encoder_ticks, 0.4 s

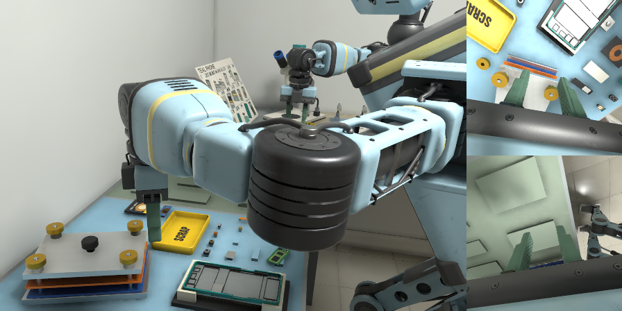R joints 129 69 -95 121 -87 90 133, 434 -332 883, 0 0 -100, -99 -14 0, 38. L joints 121 75 -87 107 -88 93 -111, 462 426 879, -1 -1 -100, -60 80 0, 44. Torso joints 340. Base. Camera 113 894 1221, 38 -86 -35, -91 -42 3
3513,2838,971,3423,1062,3077,3563,38,3428,2905,1058,3271,1041,3102,787,44,340,0,0,2048

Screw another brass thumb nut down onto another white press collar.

3520,2857,965,3387,1060,3082,3508,38,3417,2911,1069,3066,1022,3102,676,44,340,0,0,2048
